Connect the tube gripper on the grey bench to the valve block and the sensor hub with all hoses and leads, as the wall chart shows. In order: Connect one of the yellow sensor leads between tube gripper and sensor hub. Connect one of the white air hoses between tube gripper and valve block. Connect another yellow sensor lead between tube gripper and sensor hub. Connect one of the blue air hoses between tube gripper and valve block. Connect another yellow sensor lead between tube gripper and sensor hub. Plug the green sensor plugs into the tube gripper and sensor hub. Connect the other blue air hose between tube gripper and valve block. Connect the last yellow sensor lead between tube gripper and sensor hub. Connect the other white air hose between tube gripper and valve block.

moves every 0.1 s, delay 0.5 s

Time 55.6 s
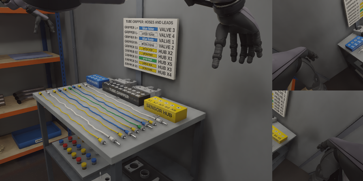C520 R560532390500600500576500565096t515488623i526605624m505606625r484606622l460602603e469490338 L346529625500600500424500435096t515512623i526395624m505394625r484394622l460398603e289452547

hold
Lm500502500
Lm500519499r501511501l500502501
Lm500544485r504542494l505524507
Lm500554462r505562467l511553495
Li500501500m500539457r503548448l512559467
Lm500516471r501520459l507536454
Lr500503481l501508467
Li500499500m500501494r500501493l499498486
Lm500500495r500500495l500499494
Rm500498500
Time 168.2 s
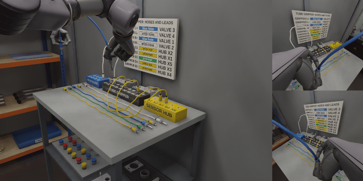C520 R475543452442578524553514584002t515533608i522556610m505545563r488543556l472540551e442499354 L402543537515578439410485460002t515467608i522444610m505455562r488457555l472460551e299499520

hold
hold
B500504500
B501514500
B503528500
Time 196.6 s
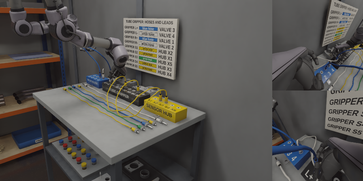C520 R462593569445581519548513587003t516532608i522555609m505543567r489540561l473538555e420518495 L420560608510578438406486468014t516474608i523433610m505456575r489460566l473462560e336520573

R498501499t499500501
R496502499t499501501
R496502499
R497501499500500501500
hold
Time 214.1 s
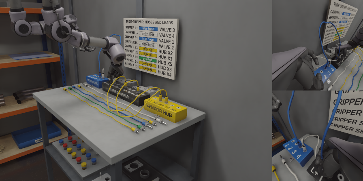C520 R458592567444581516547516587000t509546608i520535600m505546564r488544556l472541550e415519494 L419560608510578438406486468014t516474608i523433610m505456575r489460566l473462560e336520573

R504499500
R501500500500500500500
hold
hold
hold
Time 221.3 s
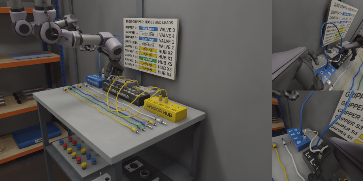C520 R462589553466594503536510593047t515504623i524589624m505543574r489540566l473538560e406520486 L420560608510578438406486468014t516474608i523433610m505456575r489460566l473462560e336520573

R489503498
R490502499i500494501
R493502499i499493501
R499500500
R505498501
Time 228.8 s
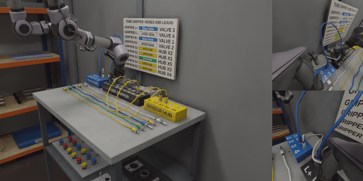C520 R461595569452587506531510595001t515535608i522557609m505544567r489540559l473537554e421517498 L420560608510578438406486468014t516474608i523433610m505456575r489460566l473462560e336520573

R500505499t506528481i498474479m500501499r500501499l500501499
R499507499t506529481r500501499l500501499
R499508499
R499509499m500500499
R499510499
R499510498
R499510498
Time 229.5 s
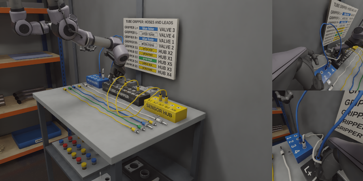C520 R461595569452587507530510595001t514535608i522557609m505545564r488542557l472539552e421517498 L420560608510578438406486468014t516474608i523433610m505456575r489460566l473462560e336520573

R499511498
R499512498
hold
R500500499t508528484
hold
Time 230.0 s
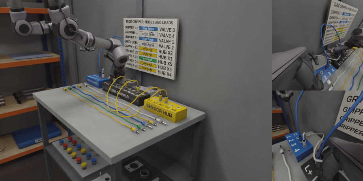C520 R461597569452587507530510595000t512536607i522557609m505545563r488543556l472540551e421517498 L420560608510578438406486468014t516474608i523433610m505456575r489460566l473462560e336520573

R500501500
hold
hold
hold
R500499500t508525484i498475479
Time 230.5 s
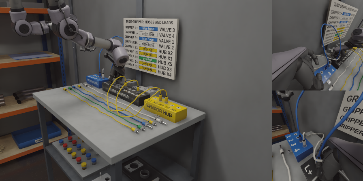C520 R461598569452588506530510595000t512536607i522558610m505545563r488543556l472540551e421517498 L420560608510578438406486468014t516474608i523433610m505456575r489460566l473462560e336520573

R501498500t507522487i498477483
Rt507519489i498479485
Rt507517490i499481486
Rt507516491i499482487
Ri499483488
Rt506515492
Rt506514492i499484488
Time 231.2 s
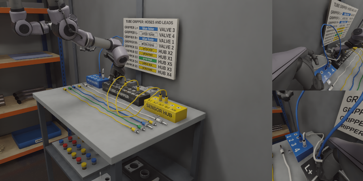C520 R461597568452588506531510595000t511537607i522558610m505545563r488543556l472540551e421517498 L420560608510578438406486468014t516474608i523433610m505456575r489460566l473462560e336520573

R501498500i499484489
Rt506514493
R501498501t506513493
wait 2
Rt503507497i499492495
R501498500t500501500i500499500
Rt500499500i500501500
R501499500
Rt501499499i500501499
Ri500501499
Rt501495499i501505499m500500501
Rt502491500i501508499m500499505r500498505l500499504
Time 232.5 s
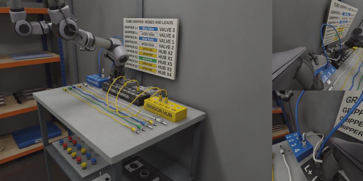C520 R461597569452587506530510595001t511535608i522558611m505545563r488543556l472540551e421517498 L420560608510578438406486468014t516474608i523433610m505456575r489460566l473462560e336520573

Rt503489502i501509500m500498507r500499505l501498505
Rt502490502i501508500m500499507r500499505l501498506
Rt502495500m500500506r500499505l500499504
Rr500499505l500500503
Rm500500503
hold
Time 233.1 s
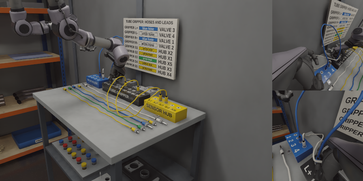C520 R461597569452587506530510595012t513528607i523565610m505544566r488541559l473539554e421517498 L420560608510578438406486468014t516474608i523433610m505456575r489460566l473462560e336520573

hold
hold
R500495500
R500486500
R500479500
R500478500
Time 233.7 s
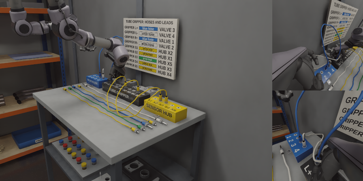C520 R461597569452587506530510595022t516521608i523572610m505543574r489540566l473538559e421517498 L420560608510578438406486468014t516474608i523433610m505456575r489460566l473462560e336520573

R504477500
R510475499
R517473495500500501500 L498500500501499500500
R521471487500501502500 L494500500503498501500
R522472477500503503500 L489500499506497502500
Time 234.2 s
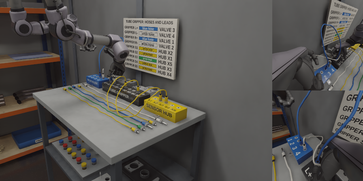C520 R461590568452588506531510595022t516521608i523572610m505543574r489540566l473538559e419518497 L420560608510578438406486468014t516474608i523433610m505456575r489460566l473462560e336520573

R524475468501505505500 L484500499508496503500
R524477462501506506500 L480500499509495503500
R525477459501506506500 L479499499510495503500
R523477459501506505500 L479499499511495504500
R523476458500507504500 L479500499512494504500
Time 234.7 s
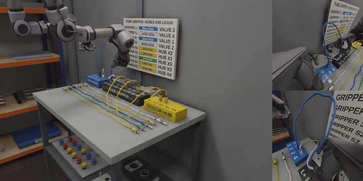C520 R469575564451587507532510594022t516521608i523572610m505543574r489540566l473538559e420519494 L418560609510580441407486465014t516474608i523433610m505456575r489460566l473462560e334520572

R517479458499508501500t500497501i500503500 L476500499512493504500t500505500i501495500
R507484458497510496500t500494502i501507501 L474500499513493504500t500508501i501492500
R496491463495510491500 L474500500513494504500t500510501i501490501
R488498472494509488500i500503501 L479500499511495504500t500508501i501493501
R484502479493509486500 L481499501510495503500
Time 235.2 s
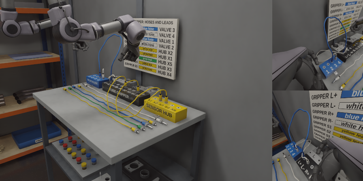C520 R482562543445582514541512590022t516521608i523572610m505543574r489540566l473538559e431519472 L407560609510590458412488454014t516474608i523433610m505456575r489460566l473462560e325520562

R482503481493509485500t500499500 L483500500509495503500
R482504482493508485500 L483500499509496503500
R482504482493508485500 L484500499509496503500
R482504482492508485500 L484501500508495503500
R482504482492508485500 L484501500508495503500
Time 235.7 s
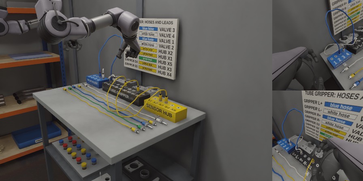C520 R483556524460590516558512580031t515515610i524578611m505543574r489540566l473538559e428515446 L394560610507598480419494442030t516485609i524422610m505456575r489460566l473462560e317518548

R482505482492508485500 L484500499509496503500
R481505482492508485500 L483500499509496503500
R486504486494506489500 L487501500507496502500
R493503493496503494500 L494501500
R499501498498501498500
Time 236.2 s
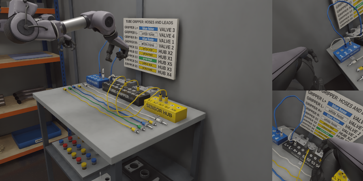C520 R474558514489599508573503569031t515514610i524578611m505543574r489540566l473538559e400516445 L385560610503600497424500434032t516486610i524422611m505456575r489460566l473462560e313514536

hold
hold
hold
hold
R500502500
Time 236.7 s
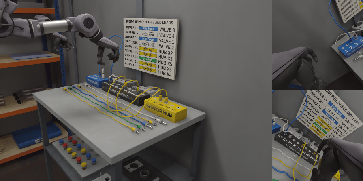C520 R468559506508600498579495561031t515514610i524578611m505543574r489540566l473538559e376511453 L378560610500600508428505431032t516486610i524422611m505456575r489460566l473462560e311511527

R499502500
hold
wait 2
B499497500
B495490500
B489479499
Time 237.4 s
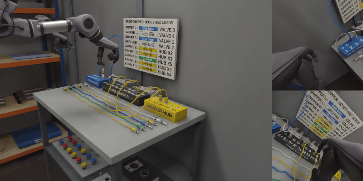C520 R468560507508600498579495561031t515514610i524578611m505543574r489540566l473538559e375511453 L378560610500600508428505431032t516486610i524422611m505456575r489460566l473462560e311511527

B483468499
B478459499
L500500499 B474452499
B472446499
B471445499
B471445498
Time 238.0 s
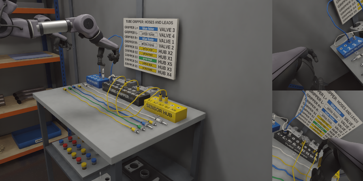C520 R469560502508600498579495561031t515514610i524578611m505543574r489540566l473538559e376511449 L380560606500600508428505431032t516486610i524422611m505456575r489460566l473462560e312511522

B473448498
B475452499
B478458499
B483467499
R500500502 B489478500
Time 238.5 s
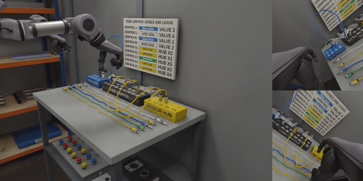C520 R476560472508600498580495560031t515514610i524578611m505543574r489540566l473538559e382511419 L387560576500600508428505431032t516486610i524422611m505456575r489460566l473462560e319511493

B494488500
hold
hold
hold
hold
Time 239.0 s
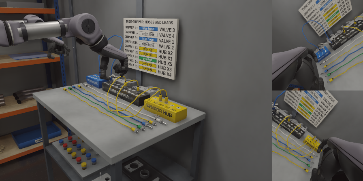C520 R482560443508600498580495560031t515514610i524578611m505543574r489540566l473538559e388511391 L393560548500600508428505431032t516486610i524422611m505456575r489460566l473462560e325511466

hold
R506509493494500496500t500496505i500504505 L494509506505500505500t499503504i500496505
R512518486488500492500t500493509i501507509 L489518512510499510500t499506509i500494509
R514521484486500490500t500492512i501509512 L488521514512499512500t499509512i500494511
R514521485486501489500t500495508 L488521514513499512500i500495508
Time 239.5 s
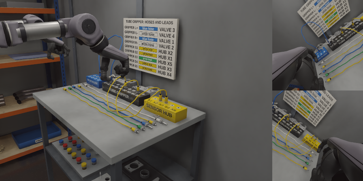C520 R482560441508600498580495560031t515514610i524578611m505543574r489540566l473538559e389511388 L394560545500600508428505431032t516486610i524422611m505456575r489460566l473462560e326511463

R511522487486501489500 L488521512513498512500i500497504
R508522489486501489500t500499501 L490521510513498513500
R506521493486501490500 L493521508512499513500t501500501
R504522496486500490500 L494522507512500512500
R502522498486500490500 L494522506512500512500
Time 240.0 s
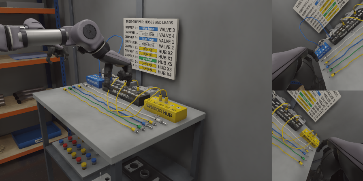C520 R487566435517597484579496561043t515507619i524587621m505543574r489540566l473538559e390512389 L390566550488597519428504431042t515492619i524415620m505456575r489460566l473462560e327511463

R500522499487500490500 L494522504512499512500
R501523500487500490500 L496522505513499512500
R501521500488500491500 L496520505511499511500
R501512500492500494500 L498512503507500506500
R500503500
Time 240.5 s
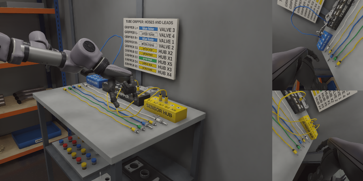C520 R492577429535585459580497560046t515505623i524589625m505543574r489540566l473538559e392513392 L384577556465585540428503430046t515495623i524412624m505456575r489460566l473462560e330513465

hold
hold
hold
hold
hold
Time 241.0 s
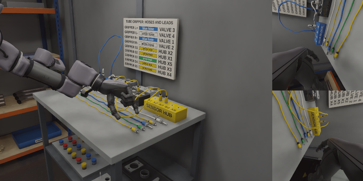C520 R493587428547567442580497560047t515504623i524589625m505543574r489540566l473538559e398516395 L381587559449566555429503430046t515495624i524412624m505456575r489460566l473462560e333516471

L499500501
hold
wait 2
R501519510 L511518498
R502537520 L520536496500499500500
R504535518 L519536497
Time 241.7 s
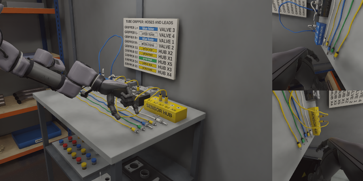C520 R493587428547566442579497561047t515504623i524589625m505543574r489540566l473538559e398516395 L381587559450567555428504430046t515495624i524412624m505456575r489460566l473462560e333516471

R501526509501500500500 L509527498
R498522503 L502521498
R500516501 L500516500
R498511498 L498511498
R495508495 L494508495499500500500
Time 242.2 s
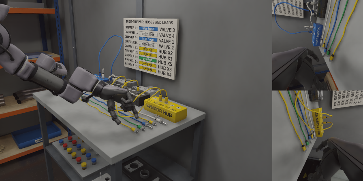C520 R493595433547566442579497561047t515504623i524589625m505543574r489540566l473538559e403518400 L385595558449566555429504430046t515495624i524412624m505456575r489460566l473462560e339518474

R492505493 L492504493
R491501492t500501498i500498497 L491501492t500499498i500502498
R492497494t500505493i500495493 L492497493t500495493i500505493
R495495496t500508489i499492489 L496495496t500492489i500508489
R500496499501501499500t500509487i499491488 L499496500501499499500t500491487i500509488
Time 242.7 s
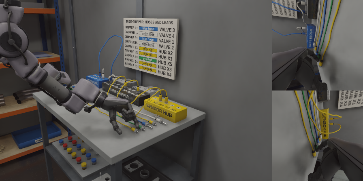C520 R493606435547566442580496560047t515504623i524589625m505543574r489540566l473538559e410520404 L387606557449566555429504430046t515495624i524412624m505456575r489460566l473462560e344520480

R503498501502502497500t500509492i499491493 L502498503503498497500t500491492i499509493
R505500503502502496500t500510496i499491497 L504500505503498497500t500490496i499509497
R505501503503502497500i500496499 L503501505503498497500t500493500i500501500
R505500502503502497500i500496498m500500499r500500499l500500499 L503501505503498497500t500497499i499505499m500500499r500500499l500500499
R504500502502502497500t500499500i500498500m500501500r500499500l500499500 L503500504503498497500t500501500i500502500m500500499r500499500l500500499
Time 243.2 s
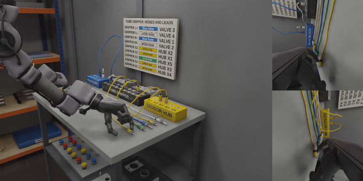C520 R489606431547567442579496561038t515510617i524582617m505543574r489540566l473538559e407519401 L383606554449567554429503430037t516490617i524419617m505456575r489460566l473462560e341519477

R505501502502502497500t500501500i500496500 L503500504503499497500t500499500i500505500m500501500l500500501
R505501502502502496500t500502500r500500501l500500501 L503501504503499497500t500497500i500502500m500500501r500500501l500500501
R505501502502502496500t500501500 L502501504503498498500t500498499i500503499m500500501
R505501503503502497500t501507498i500493497m500500498r500501498l500501498 L503500505503498498500t500492498i499508497m500500497r500500498l500500498
R505500503503502497500t500501500i500500501m500499500r500500499l500500499 L503501505503498497500t500499500i500500501m500500499r500500499l500500499
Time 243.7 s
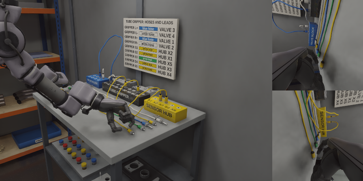C520 R492606433549567444581489557019t515523608i523571609m505543574r489540566l473538559e409520402 L385606556451566556432511427020t516477609i523428610m505456574r489460566l473462559e343520480

R504500502502501497500t500503500i500498500m500499500 L502501504503498497500t500498500i500501500
R502500501501501498500t499498501i500503502m500500501r500500501l500500501 Lt500502501i501496502m500500502r500500501l500500501
L501500501m500500501r500500501
hold
Ri500501500 Li500499500
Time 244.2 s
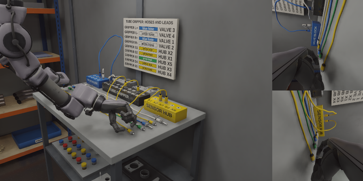C520 R494606434551566445582481553014t516525608i523565608m505544574r489540566l473538559e413520404 L386606558452566558435518426013t516474608i523436608m505457574r489460566l473462559e345520483

L500500500500499500500
R501502501500505500500 L500502500500495500500
R501504502500510500500 L501504500500491500500
R502506503500510500500 L502506501500491500500
R500508501500506500500 L501508500500494500500
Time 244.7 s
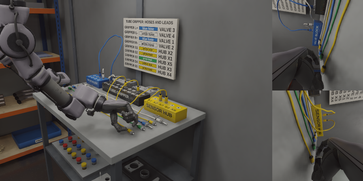C520 R495606434552565445583478552014t515526608i523566610m505544574r489540566l473538559e414521405 L387606560453565559437522426014t516474608i523433610m505457574r489460566l473463560e346521484

R500509500499503500500 L500509500
R500508499 L500508500
R500504501
Rt501500500 L500502499
R500501499
